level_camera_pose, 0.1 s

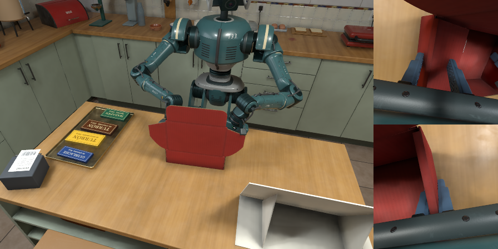R -72 754 766, -9 91 -42, -98 -2 17, 9. L 153 698 730, -34 94 -9, -93 -32 21, 43. Base. Camera 778, 0 63 78, 100 0 0
R482688442491591458402498517009 L538674433466594491407468521043 B500500500

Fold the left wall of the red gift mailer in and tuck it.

R482691442488590459402496518000 L539677432481595476403486521036
